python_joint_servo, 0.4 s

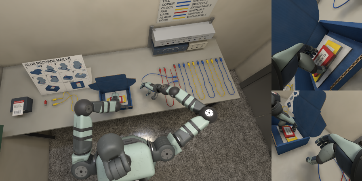R joints 123 68 48 115 27 -8 -58, 481 -205 997, -9 40 -91, 91 41 9, 54, tips 13 7 105, 18 74 106, 4 74 105, -10 73 102. L joints 118 -7 43 107 47 22 11, 486 10 899, 2 9 -100, -99 13 -1, 55, tips 13 -9 104, 18 -77 107, 3 -76 106, -10 -73 102. Torso joints 763. Base. Camera 96 -68 2084, 35 -7 -94, -19 -98 0
right.servo_j([2.140, 1.194, 0.834, 2.014, 0.464, -0.145, -1.005])
right.gripper.move(0.054)
right.move_thumb(0.013, 0.007, 0.105)
right.move_index(0.018, 0.074, 0.106)
right.move_middle(0.004, 0.074, 0.105)
right.move_ring(-0.010, 0.073, 0.102)
left.servo_j([2.059, -0.128, 0.748, 1.865, 0.829, 0.384, 0.192])
left.gripper.move(0.055)
left.move_thumb(0.013, -0.009, 0.104)
left.move_index(0.018, -0.077, 0.107)
left.move_middle(0.003, -0.076, 0.106)
left.move_ring(-0.010, -0.073, 0.102)
torso.move(0.763)
base.move(0.000, 0.000, 0.000)

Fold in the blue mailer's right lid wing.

right.servo_j([2.037, 1.145, 0.864, 1.874, 0.318, -0.231, -0.873])
right.gripper.move(0.051)
right.move_thumb(0.013, 0.007, 0.104)
right.move_index(0.018, 0.070, 0.106)
right.move_middle(0.003, 0.072, 0.105)
right.move_ring(-0.010, 0.072, 0.102)
left.servo_j([2.108, -0.021, 0.717, 1.926, 0.646, 0.403, -0.070])
left.gripper.move(0.074)
left.move_thumb(0.013, 0.003, 0.104)
left.move_index(0.018, -0.088, 0.105)
left.move_middle(0.003, -0.081, 0.106)
left.move_ring(-0.010, -0.082, 0.102)
